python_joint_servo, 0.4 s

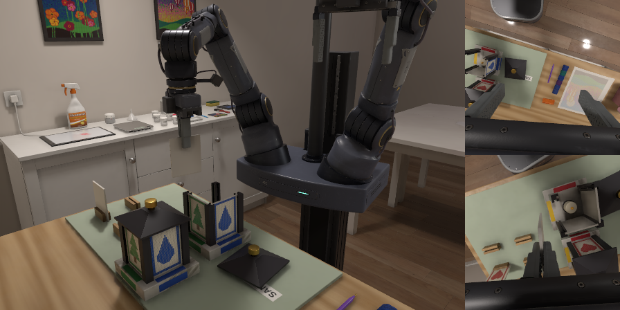R joints -18 33 5 76 -21 80 51, 508 -101 243, 0 0 -100, 40 92 0, 3. L joints -12 19 2 49 -22 114 5, 455 266 448, 0 0 -100, 0 100 0, 110. Torso joints 505. Base. Camera 1089 487 479, -75 -58 -31, -60 80 -1
right.servo_j([-0.319, 0.572, 0.080, 1.331, -0.374, 1.389, 0.893])
right.gripper.move(0.003)
left.servo_j([-0.209, 0.338, 0.026, 0.862, -0.385, 1.997, 0.083])
left.gripper.move(0.110)
torso.move(0.505)
base.move(0.000, 0.000, 0.000)

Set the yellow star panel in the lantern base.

right.servo_j([-0.367, 0.646, 0.126, 1.319, -0.396, 1.367, 0.794])
right.gripper.move(0.000)
